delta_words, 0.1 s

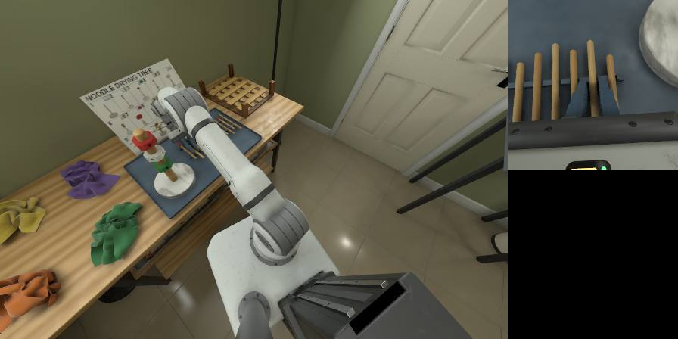R -300 648 547, 49 77 -42, -65 0 -76, 16. Base. Camera 673, 0 84 55, 100 0 0

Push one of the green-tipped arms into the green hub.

R right 0 close 4 B500500500
